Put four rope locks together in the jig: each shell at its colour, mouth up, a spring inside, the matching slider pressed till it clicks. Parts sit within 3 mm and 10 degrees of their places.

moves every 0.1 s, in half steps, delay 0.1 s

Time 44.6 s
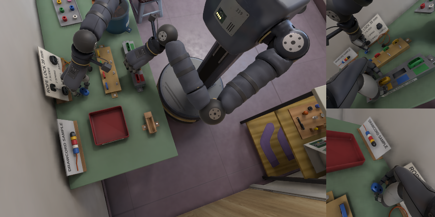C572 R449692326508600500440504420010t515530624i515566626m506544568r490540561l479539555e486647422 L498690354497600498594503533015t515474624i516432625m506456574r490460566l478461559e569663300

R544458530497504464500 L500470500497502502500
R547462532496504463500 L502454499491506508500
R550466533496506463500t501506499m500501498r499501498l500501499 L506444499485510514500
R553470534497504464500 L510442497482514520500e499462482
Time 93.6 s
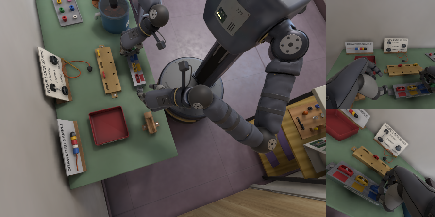C572 R493690368499600499405499470000t517540605i519552607m506543574r490540566l479539560e482639448 L510668321470577557589500546016t515474624i515431626m506456574r490460566l479461559e614664276

R501518502t501504498i501496498l501500498
R501504502t501501500i500499500r500500498
R496490500t500496502i499506502m500500501r500500501l500500501
R469482502t500492502i498510502m500500502
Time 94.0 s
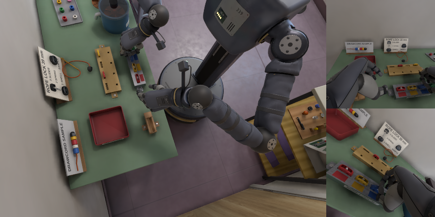C572 R493690368500600500405499470000t518540604i520552605m506543572r490540564l479539558e482639448 L509668320471577557589500546016t515474624i515431626m506456574r490460566l479461559e614664276

R438480505t500492502i499509502
R418492507t500495501i499506501
R406506507t500498500
R404514507
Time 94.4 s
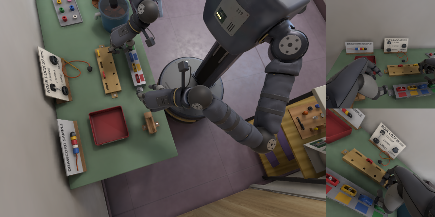C572 R482688369500600500405500470005t518532607i518562608m506543574r490540566l478539559e482636454 L509668320471577557589500546016t515474624i515431626m506456574r490460566l479461559e614664276

R410520505
R427526507
R445530505
R470530504
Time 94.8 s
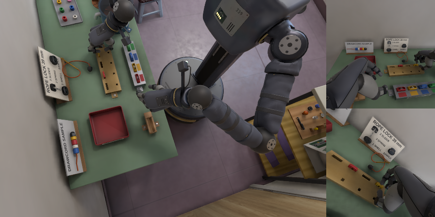C572 R462692370500600500405500470006t518532606i518563608m506543574r490540566l478539559e483637459 L509668320471577557589500546016t515474624i515431626m506456574r490460566l479461559e614664276

R491526501
R502514499
hold
hold
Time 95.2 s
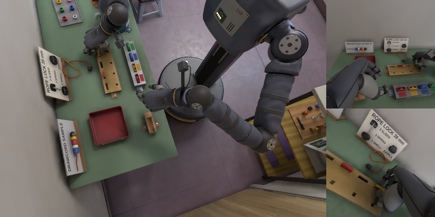C572 R458697370500600500405500470006t518532606i518563608m506543574r490540566l478539559e483639459 L509668320471577557589499546016t515474624i515431626m506456574r490460566l479461559e614664276

R500502500
Rt500504500i500495500
Rt500505500
Ri501495500
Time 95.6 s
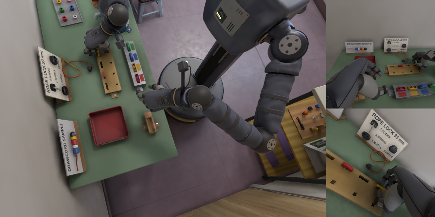C572 R458697370500600500405500470005t518533606i518562608m506543574r490540566l478539559e483640459 L509668320471577557589499546016t515474624i515431626m506456574r490460566l479461559e614664276

Ri501494500
hold
Rt500501500
Rt500499499i500499498
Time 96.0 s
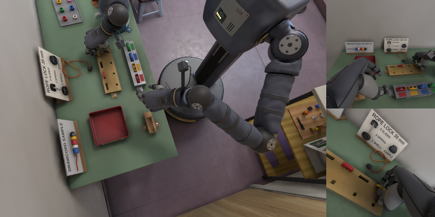C572 R458697370500600500405500470000t517536607i519555609m506543574r490540566l478539559e483640459 L509668320471577557589500546016t515474624i515431626m506456574r490460566l479461559e614664276

Rt501502498i501497497m500500497r500500497l501500498
R500498500t501503497
R500488500t500504498i500496498m500500497r500500497l501500497
R504476500i500496499m500500497r500500497
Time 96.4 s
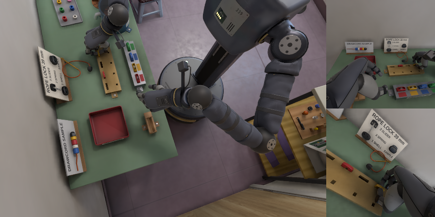C572 R458697370500600500405500470000t518536605i519554607m507543572r490540564l479539558e483640459 L509668320471577557589500546016t515474624i515431626m506456574r490460566l479461559e614664276

R524466493498500501500m500500497l501500498
R545462482499502503500m500500497r500500497l500500498
R568468473500502504500t501504499i501495498m500500497l500500498
R585476467499502505500m500500497r500501497l500500498
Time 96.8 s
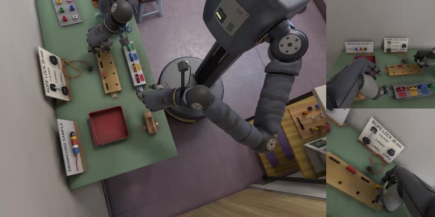C572 R463691369499600499404499471000t517536605i519554608m507543568r490540561l479539555e483637457 L509668320471577557589500546016t515474624i515431626m506456574r490460566l479461559e614664276

R593482465499502505500
R595488464499504505500t501505498m500500497r500501498l500501498
R592492466499504505500
R584496468500502504500e504490421
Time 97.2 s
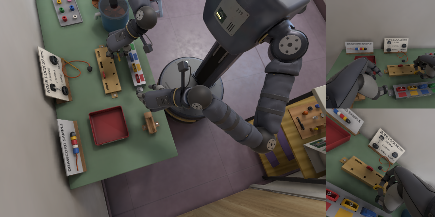C572 R486686360494600498404493473000t518536606i519554608m507543564r490541557l479540552e482638441 L509668320471577557589499546016t515474624i515431626m506456574r490460566l479461559e614664276

R561502477m500502499r499501499l500501499e503476440
R536506486501500502500e502472461
R516506495e502482480
R504502500r500502499l500501499
